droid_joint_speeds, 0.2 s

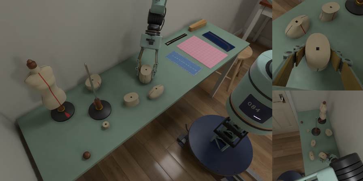R joints 80 61 111 56 38 12, 307 -583 46, 46 32 -83, 57 -82 0, 80. Torso joints 221. Camera 838 -38 858, -39 -47 -80, -77 64 0

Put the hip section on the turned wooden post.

[-0.12, -0.17, -0.05, -0.49, 0.18, 0.22, 0.61, 0.000]
